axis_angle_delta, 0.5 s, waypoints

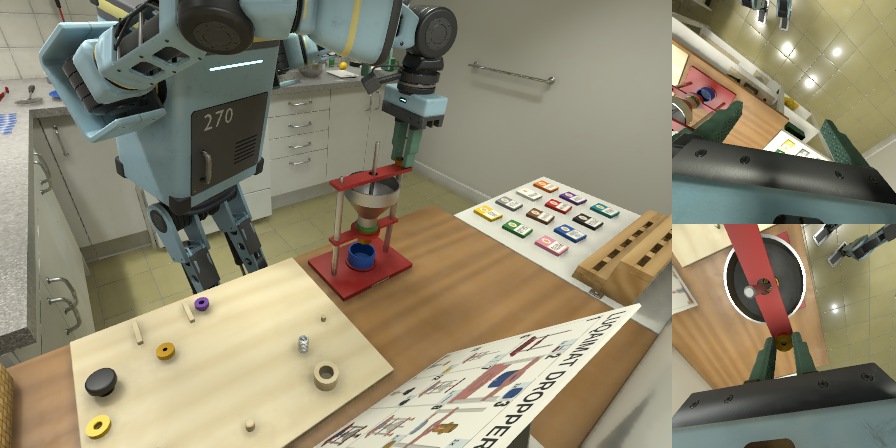R 560 -40 242, 0 0 -100, -86 51 0, 24. L 389 190 349, 0 0 -100, 0 100 0, 110. Base. Camera 730 -638 488, -37 74 -56, 87 49 6

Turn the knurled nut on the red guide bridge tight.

right position: 0.0 0.0 0.0; rotation: 0.00 0.00 1.00 47.2; gripper: 3.9
left position: -0.1 0.0 -0.1
base: 0.0 0.0 0.0
